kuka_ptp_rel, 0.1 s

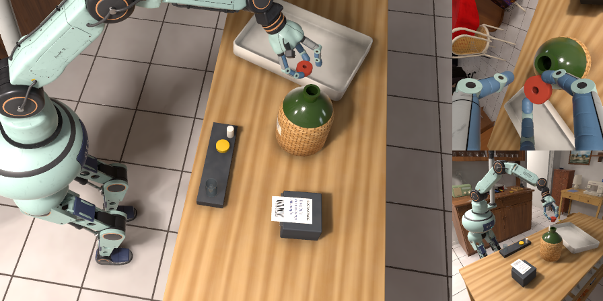R joints -10 35 71 142 -38 60, 728 41 325, 59 -26 -76, -69 33 -65, 46, tips 0 -31 146, 27 16 147, -27 16 147. Torso joints 280. Base. Camera 429 -792 1381, 5 49 -87, 100 -9 0

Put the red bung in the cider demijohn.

PTP_REL {A1 0.45, A2 0.37, A3 -0.41, A4 0.36, A5 0.23, A6 -0.60}
GRIP(31.7)
